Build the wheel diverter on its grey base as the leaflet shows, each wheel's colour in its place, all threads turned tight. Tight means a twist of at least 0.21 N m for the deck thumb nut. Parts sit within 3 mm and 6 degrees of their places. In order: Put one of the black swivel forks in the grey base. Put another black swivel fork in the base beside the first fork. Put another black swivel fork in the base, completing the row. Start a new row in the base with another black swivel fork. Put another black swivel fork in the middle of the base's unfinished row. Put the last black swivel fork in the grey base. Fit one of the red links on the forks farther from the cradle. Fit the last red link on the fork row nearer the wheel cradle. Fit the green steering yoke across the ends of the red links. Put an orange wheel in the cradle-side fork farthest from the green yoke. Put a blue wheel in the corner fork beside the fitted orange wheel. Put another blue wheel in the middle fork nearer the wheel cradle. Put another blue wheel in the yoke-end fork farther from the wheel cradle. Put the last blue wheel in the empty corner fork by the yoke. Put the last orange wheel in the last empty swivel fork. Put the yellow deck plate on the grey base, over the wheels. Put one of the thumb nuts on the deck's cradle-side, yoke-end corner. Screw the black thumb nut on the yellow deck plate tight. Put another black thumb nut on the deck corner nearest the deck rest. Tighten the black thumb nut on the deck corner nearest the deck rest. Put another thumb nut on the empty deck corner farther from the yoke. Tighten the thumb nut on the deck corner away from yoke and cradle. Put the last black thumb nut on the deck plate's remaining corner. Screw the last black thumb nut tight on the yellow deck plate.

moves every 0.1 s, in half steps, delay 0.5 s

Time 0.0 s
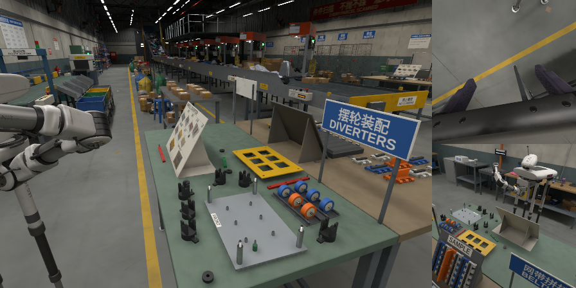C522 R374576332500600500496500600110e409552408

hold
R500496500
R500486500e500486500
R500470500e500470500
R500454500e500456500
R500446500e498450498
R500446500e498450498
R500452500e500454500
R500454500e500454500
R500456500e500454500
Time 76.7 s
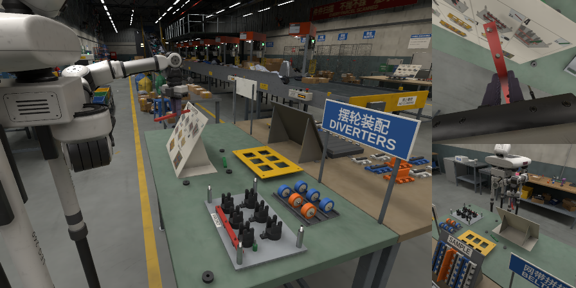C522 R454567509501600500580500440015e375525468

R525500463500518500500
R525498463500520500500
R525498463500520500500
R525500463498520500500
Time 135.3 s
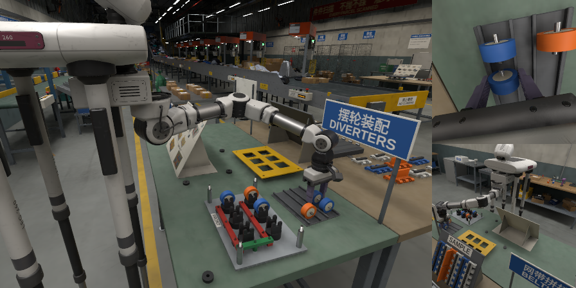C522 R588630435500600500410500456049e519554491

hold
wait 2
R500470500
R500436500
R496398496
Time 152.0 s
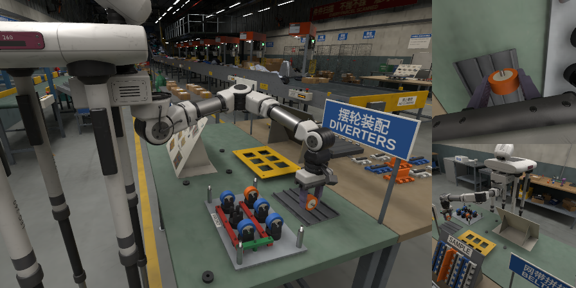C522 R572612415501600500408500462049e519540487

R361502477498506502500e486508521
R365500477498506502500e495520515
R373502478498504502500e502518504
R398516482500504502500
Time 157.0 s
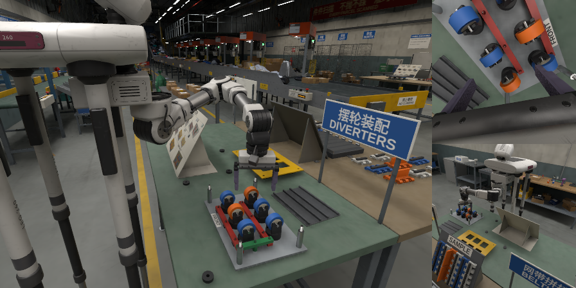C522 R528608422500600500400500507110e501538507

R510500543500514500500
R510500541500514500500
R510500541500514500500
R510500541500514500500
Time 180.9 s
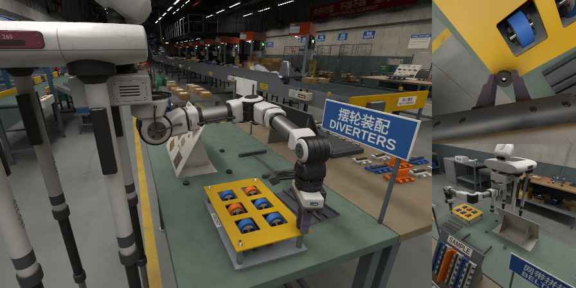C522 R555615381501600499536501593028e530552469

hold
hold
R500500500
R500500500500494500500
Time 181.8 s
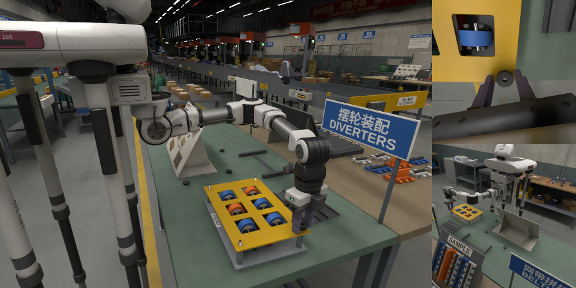C522 R554616381501600499585500553038e530554468

R500500502500378500500
R500498502500378500500
R500498500500380500500
R500500500498380500500
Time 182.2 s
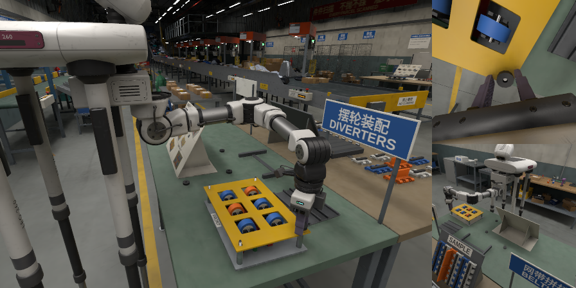C522 R554616381500600500538500592038e530553468

R500500500498378498500
R500500500500378498500
R500500500500378500500
R500500500498380500500
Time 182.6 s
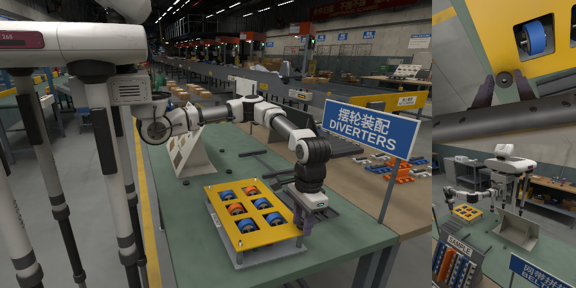C522 R554615381500600500447500585038e530551468

R500500500498380500500
R500498500498378500500
R500500500500378500500
R500500500500378500500
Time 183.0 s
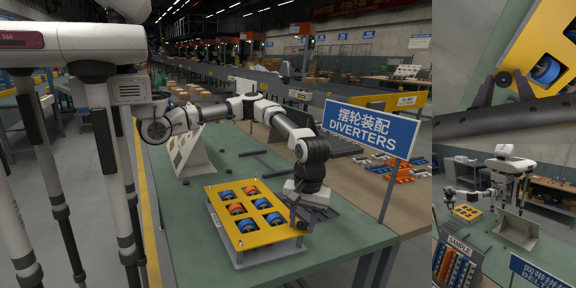C522 R554615381501600500404501527038e529548468

R500500500500380500500
R500498500498380498500
R500500500500378498500
R500500500500378500500
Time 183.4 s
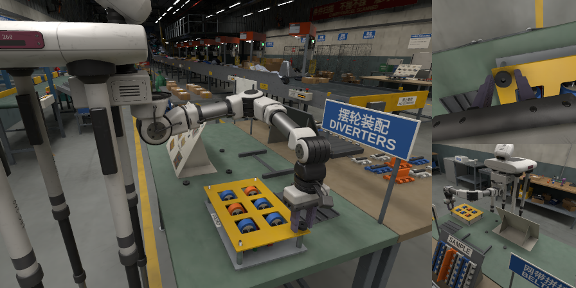C522 R554615381500600499416500446038e529546468

R500500500498378500500
R500500500498380500500
R500500500500380500500
R500500500500378500500
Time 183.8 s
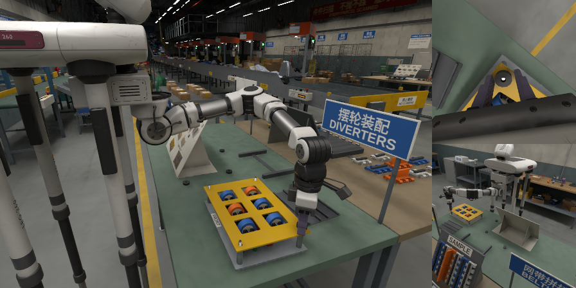C522 R554615381501600499485500401038e529542467

R500500500500386500462
R500498502500426500500
R500498500500470500500
hold
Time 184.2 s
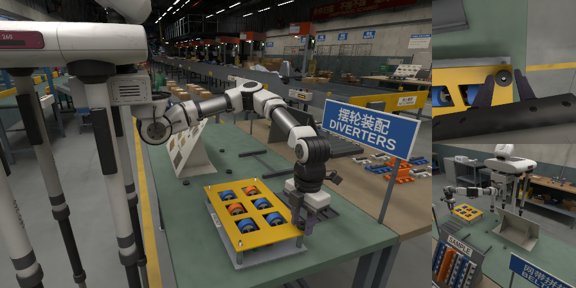C522 R554615381501600499564499423038e528539466

hold
hold
hold
hold
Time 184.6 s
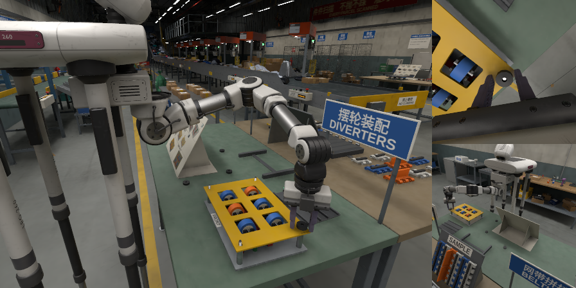C522 R554615381500600500597500477038e527535465

R498500500500546500500
R498500500500594500500e505526508
R498502500500620500500
R498502500500622500500
R498502500502622500500
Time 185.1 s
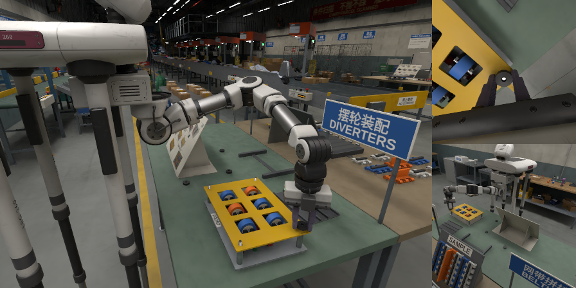C522 R554615381501600500597499477028e527535465

R498502500502622500500
R498502500502624502500
R498502500502624502500
R498502500502622502500
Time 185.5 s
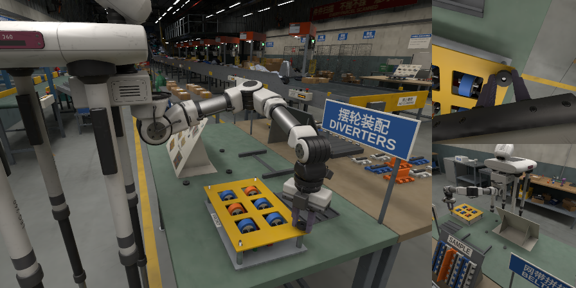C522 R554615381501600499559499419028e528540466

R498502498502622500500
R498502498502622500500
R498502498502622500500
R498502498502622500500
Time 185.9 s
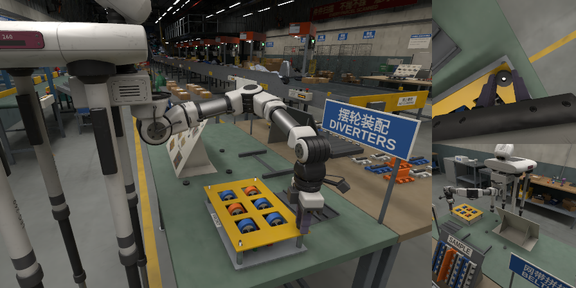C522 R554615381501600499477499403028e529543467

R498502498500622500500e502520502
R498502498500622500500
R498502498500622500500
R498502498502622502500
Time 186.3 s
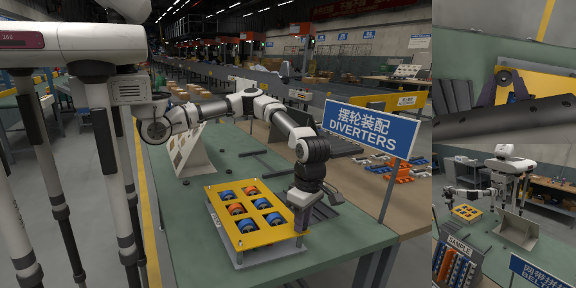C522 R554615382501600500412500452028e529546468

R498502498502622502500
R498502498502622502500
R498502498500622502500
R498502498502622502500
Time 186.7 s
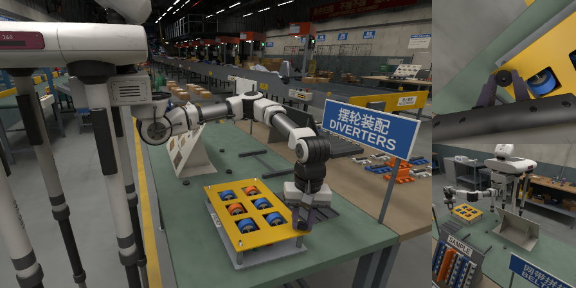C522 R555615382501600499406501534028e529549468

R498502498502622500500
R498502498502622500500
R498502498502622500500e502518500
R496502498502622502500
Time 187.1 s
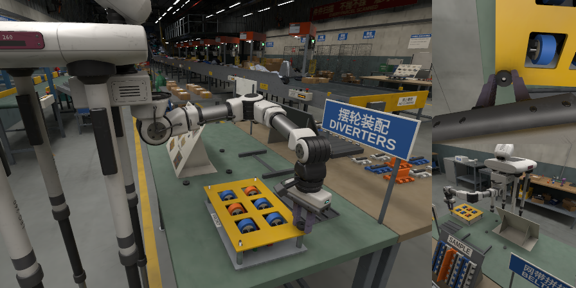C522 R555615381501600499473501596028e529551468

R498502498502614500510
R498502498502574500500
R498502498500532500500
hold
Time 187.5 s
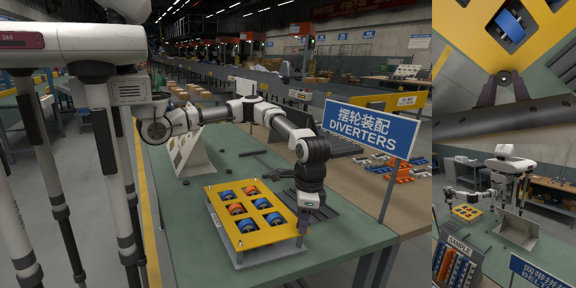C522 R555615381501600499545500589028e530553469

R500500500500492500500
R500500500500452500500
R500500500500410500500
R500500500500384500500
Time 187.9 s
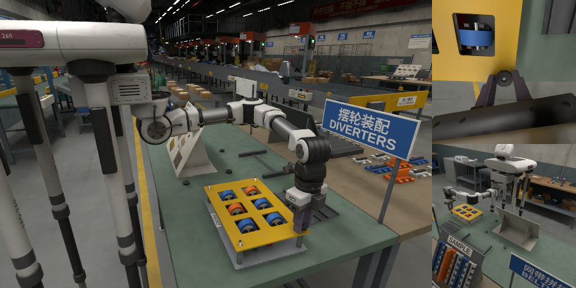C522 R554616381501600499585500553038e530554468

R500500500500378500500
R500500502500378500500
R500500502498378500500
R500498500498380498500
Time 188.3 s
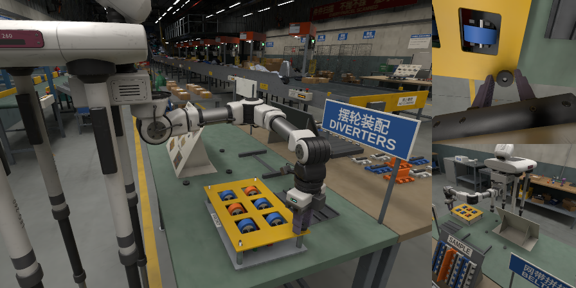C522 R554616381501600499565500576038e530554468

R500500500500380500500
R500500500500378500500
R500500500498378500500
R500500500498378498500
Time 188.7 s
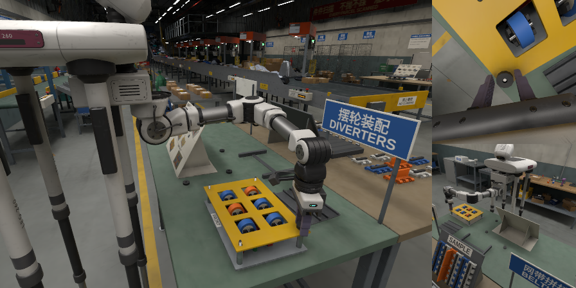C522 R554616381500600500486500599038e530552468

R500500502500380500500
R500500500500380500500
R500500500498378500500
R500500500498378498500
